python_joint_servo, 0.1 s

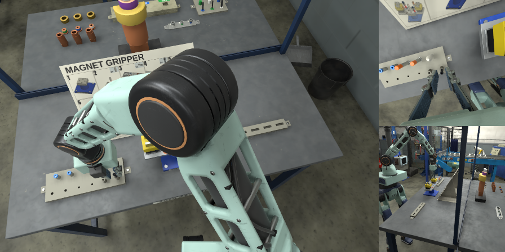R joints -34 39 28 107 -26 40 63, 297 394 81, 0 0 -100, 24 -97 0, 24. Torso joints 430. Base. Camera 87 145 824, 46 1 -89, 1 -100 0
arm.servo_j([-0.595, 0.672, 0.483, 1.876, -0.461, 0.702, 1.099])
arm.gripper.move(0.024)
torso.move(0.430)
base.move(0.000, 0.000, 0.000)

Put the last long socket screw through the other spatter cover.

arm.gripper.move(0.001)
